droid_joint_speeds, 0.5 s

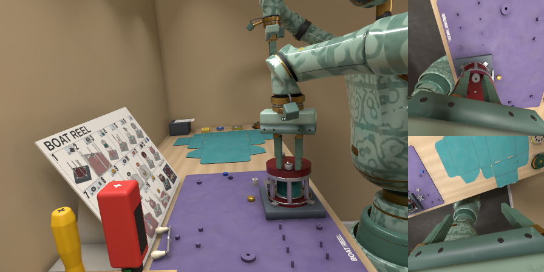R joints 143 52 -97 112 -104 133 -166, 391 -237 371, 0 0 -100, 0 -100 0, 110. L joints 119 73 -110 129 124 -102 162, 391 314 136, 0 0 -100, 97 -25 0, 29. Torso joints 266. Base. Camera 446 907 358, 21 -95 -24, -98 -19 -10

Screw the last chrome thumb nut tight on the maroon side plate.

[0.00, 0.00, 0.00, 0.00, 0.00, 0.00, 0.00, 0.00, 0.06, 0.00, -0.07, -0.01, 0.00, 0.03, -0.10, 0.93, 0.001, 0.000, 0.000, 0.000]
